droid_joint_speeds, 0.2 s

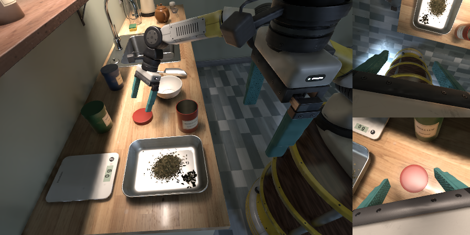R joints 9 56 -15 45 32 62 -65, 859 -276 1004, 40 30 -87, 60 -80 0, 110. L joints -16 14 1 79 -9 90 17, 546 82 1242, 0 0 -100, 0 -100 0, 110. Camera 685 285 1487, 4 -68 -73, -100 3 -9

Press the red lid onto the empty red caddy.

[0.01, 0.12, 0.06, 0.09, 0.02, -0.20, -0.07, 0.00, 0.00, 0.00, 0.00, 0.00, 0.00, 0.00, 0.00, 0.00]
